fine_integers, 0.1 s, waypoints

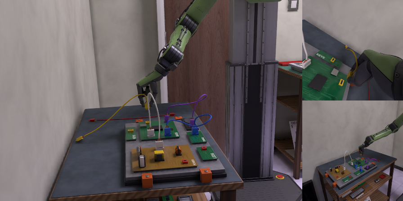R 388 -598 899, 3 -6 -100, -2 -100 6, 7, tips 15 30 125, 17 58 126, 6 45 62, -10 43 56. Base. Camera 1671 -613 1271, -96 3 -27, 4 100 -5
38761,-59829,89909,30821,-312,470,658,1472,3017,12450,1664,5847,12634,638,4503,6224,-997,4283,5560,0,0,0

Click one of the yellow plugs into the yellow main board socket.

38716,-59873,86967,30793,-235,586,0,1636,4622,11916,1890,4084,11993,635,4510,6225,-995,4287,5554,15,-2,0
